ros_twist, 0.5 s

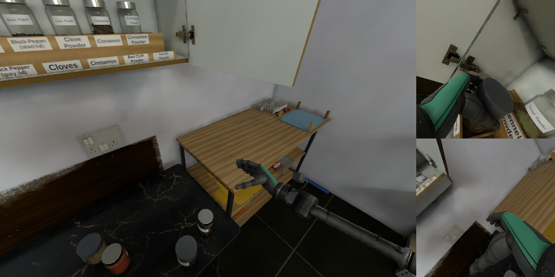R 495 -115 1078, 18 97 -16, 98 -18 1, 96, tips 15 -14 122, 21 108 123, 4 108 125, -13 109 121, -28 106 101. L 453 747 1485, 74 62 -27, 64 -76 2, 86, tips 16 6 125, 21 -95 126, 4 -96 125, -13 -95 122, -28 -91 108. Base. Head 0 36. Camera 88 0 1530, 81 0 -58, 0 -100 0

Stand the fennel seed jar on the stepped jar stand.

right_twist: {linear: {x: 0.000, y: 0.000, z: 0.000}, angular: {x: 0.00, y: 0.00, z: 0.00}}
right_gripper: {position: 0.096}
right_thumb: {thumb_x: 0.000, thumb_y: 0.000, thumb_z: 0.000}
right_index: {index_x: 0.000, index_y: 0.000, index_z: 0.000}
right_middle: {middle_x: 0.000, middle_y: 0.000, middle_z: 0.000}
right_ring: {ring_x: 0.000, ring_y: 0.000, ring_z: 0.000}
right_little: {little_x: 0.000, little_y: 0.000, little_z: 0.000}
left_twist: {linear: {x: -0.001, y: -0.002, z: 0.000}, angular: {x: 0.00, y: 0.00, z: 0.00}}
left_gripper: {position: 0.089}
left_thumb: {thumb_x: -0.001, thumb_y: 0.092, thumb_z: 0.000}
left_index: {index_x: 0.002, index_y: -0.055, index_z: 0.002}
left_middle: {middle_x: -0.003, middle_y: -0.033, middle_z: 0.000}
left_ring: {ring_x: -0.001, ring_y: -0.014, ring_z: -0.001}
left_little: {little_x: 0.000, little_y: -0.003, little_z: -0.001}
cmd_vel: {linear: {x: 0.000, y: 0.000}, angular: {z: 0.000}}
head: {pan: 0.00, tilt: 0.00}
